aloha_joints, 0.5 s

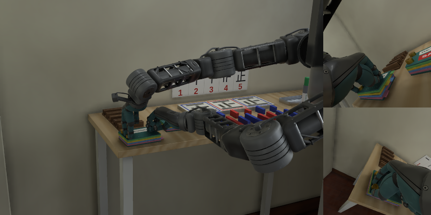R joints 78 -1 -81 45 42 -105 116, 671 -75 41, 1 1 -100, 28 -96 0, 14, tips 16 32 124, 24 60 125, 6 60 124, -10 43 56. L joints 62 19 -91 94 -19 -46 90, 593 -129 37, 58 -35 -74, -63 38 -67, 0, tips 15 -48 122, 25 -50 126, 7 -51 126, -10 -41 62. Torso joints 205. Base. Camera 578 1203 541, -1 -95 -30, -100 1 2
[1.086, 0.329, -1.586, 1.647, -0.339, -0.799, 1.571, 0.00, 0.015, -0.048, 0.122, 0.025, -0.050, 0.126, 0.007, -0.051, 0.126, -0.010, -0.041, 0.062, 1.364, -0.023, -1.417, 0.787, 0.738, -1.834, 2.020, 0.14, 0.016, 0.032, 0.124, 0.024, 0.060, 0.125, 0.006, 0.060, 0.124, -0.010, 0.043, 0.056, 0.205, 0.000, 0.000, 0.000]

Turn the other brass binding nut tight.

[1.082, 0.330, -1.590, 1.643, -0.336, -0.799, 1.570, 0.00, 0.015, -0.049, 0.122, 0.022, -0.043, 0.123, 0.006, -0.045, 0.124, -0.010, -0.041, 0.062, 1.366, 0.248, -1.487, 1.231, 0.734, -1.579, 1.660, 0.28, 0.016, 0.025, 0.124, 0.024, 0.069, 0.125, 0.006, 0.067, 0.125, -0.010, 0.041, 0.063, 0.205, 0.000, 0.000, 0.000]
